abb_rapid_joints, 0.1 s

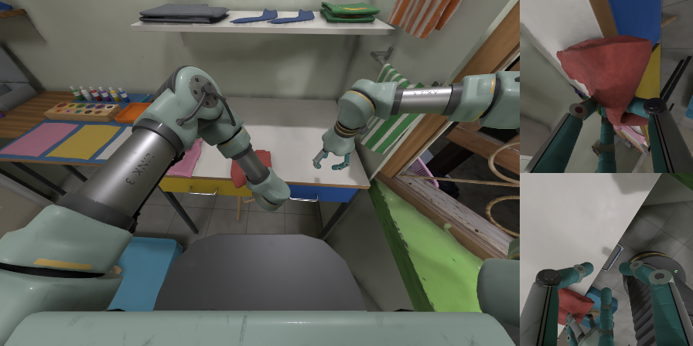R joints 110 43 -117 107 -111 82 43, 514 -231 875, 14 0 -99, -99 8 -14, 44, tips 0 -30 146, 26 15 146, -26 15 147. L joints 102 -12 -142 107 -160 99 -63, 538 30 790, 77 27 -57, -58 -5 -81, 4, tips 0 20 146, 5 0 148, -5 -1 148. Torso joints 279. Base. Head 0 50. Camera 103 -2 1310, 64 0 -77, 0 -100 0
T_ROB_R: MoveAbsJ [109.6,42.8,-117.3,107.2,-110.8,81.6,43.1], vmax, fine, tool0;
T_ROB_R: g_MoveTo 43.7;
T_ROB_R: Set_thumb [0.0,-30.1,146.2];
T_ROB_R: Set_index [25.7,14.8,146.2];
T_ROB_R: Set_middle [-26.0,14.6,146.5];
T_ROB_L: MoveAbsJ [102.1,-11.8,-141.6,107.1,-160.4,98.6,-63.0], vmax, fine, tool0;
T_ROB_L: g_MoveTo 4.0;
T_ROB_L: Set_thumb [0.0,20.2,146.1];
T_ROB_L: Set_index [5.1,0.0,148.1];
T_ROB_L: Set_middle [-4.7,-0.8,148.5];
Set_torso [279.3];
Set_base [0.0,0.0,0.0];
Set_head [0.0,49.9];

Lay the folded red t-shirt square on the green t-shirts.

T_ROB_R: g_MoveTo 44.3;
T_ROB_R: Set_thumb [0.0,-30.4,146.3];
T_ROB_R: Set_index [26.1,14.8,146.4];
T_ROB_R: Set_middle [-26.3,14.7,146.6];
T_ROB_L: MoveAbsJ [104.0,-10.4,-139.7,107.9,-157.8,97.1,-65.0], vmax, fine, tool0;
T_ROB_L: g_MoveTo 25.0;
T_ROB_L: Set_thumb [0.0,-1.0,135.3];
T_ROB_L: Set_index [-26.2,15.2,121.8];
T_ROB_L: Set_middle [27.0,14.8,122.0];
Set_head [-0.1,50.0];
